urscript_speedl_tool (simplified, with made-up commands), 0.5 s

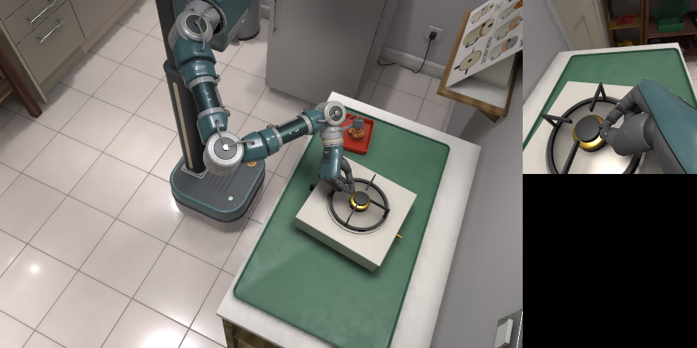R 288 1072 604, 61 70 -36, -56 7 -82, 0, tips 14 40 124, 17 51 125, 7 45 63, -10 43 56, -22 42 51. Base. Camera 1216, 3 85 52, 100 -3 0

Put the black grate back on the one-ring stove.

speedl(in_tool([-0.005, 0.000, 0.006, 0.00, -0.04, -0.01]), a=5)
rq_move(255)
set_thumb([-0.002, -0.015, 0.013])
set_index([-0.004, 0.017, 0.015])
set_middle([0.000, 0.000, 0.000])
set_ring([0.000, 0.000, 0.000])
set_little([0.000, 0.000, 0.000])
set_base([0.000, 0.000, 0.000])
